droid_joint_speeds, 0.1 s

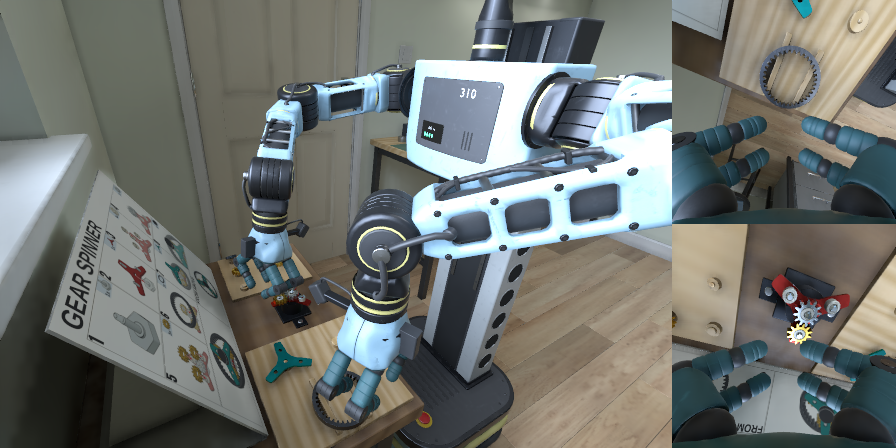R joints 84 11 -101 74 82 -70 -44, 529 6 54, 13 6 -99, -34 94 1, 27, tips 19 -22 110, 19 22 109, -19 21 109, -19 -21 109. L joints 107 54 -125 100 96 -68 67, 481 276 86, 1 1 -100, -91 -41 -1, 29, tips 19 23 109, 19 -23 109, -19 -22 109, -19 23 109. Torso joints 604. Base. Camera 651 480 449, -44 -77 -46, -88 48 3

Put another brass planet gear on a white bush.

[-0.04, 0.55, 0.01, 0.15, 0.03, 0.15, -0.88, 0.76, 0.000, 0.000, 0.000, 0.000, 0.000, 0.000, 0.000, 0.000, 0.000, 0.000, 0.000, 0.000, -0.02, 0.00, -0.01, -0.01, -0.01, 0.02, 0.00, 0.74, 0.000, 0.000, 0.000, 0.000, 0.000, 0.000, 0.000, 0.000, 0.000, 0.000, 0.000, 0.000, 0.008, 0.000, 0.000, 0.00]
